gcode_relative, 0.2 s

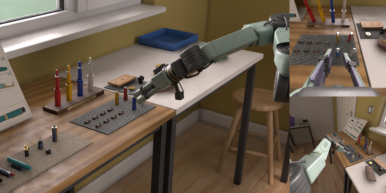R 729 -37 69, 74 -4 -67, -6 -100 0, 32. Base. Camera -15 1311 680, 45 -81 -37, -87 -49 4

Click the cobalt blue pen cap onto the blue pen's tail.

G91 G1 X11.0 Y-1.2 Z-11.1
